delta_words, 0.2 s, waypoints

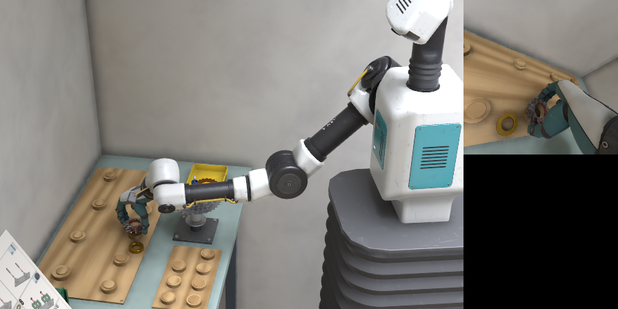R -265 1170 1557, -2 100 0, -80 -1 60, 60, tips 16 9 125, 21 84 125, 4 83 126, -10 40 66, -22 39 59. Base. Camera 1208, 0 52 85, 100 0 0

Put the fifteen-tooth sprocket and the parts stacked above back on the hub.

R up 31 ccw 1 tipright 1 close 15t500509500i500498500m500494499r500500500l501500501 B500500500
